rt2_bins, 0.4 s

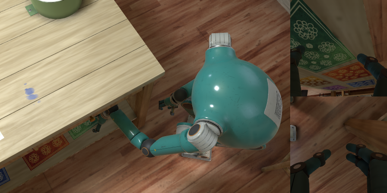R 291 -45 327, 22 -2 -97, 95 21 21, 30, tips 0 -24 145, 12 23 147, -12 23 147. L 677 141 299, 42 15 -89, -22 97 6, 113, tips 0 46 144, 12 -74 147, -12 -94 136. Camera 390 662 2124, 2 -38 -92, -97 -22 7

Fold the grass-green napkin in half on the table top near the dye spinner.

0 129 128 123 128 127 128 194 128 128 128 128 128 128 128 128 128 129 128 125 128 126 128 26 128 128 128 128 128 128 128 128 128
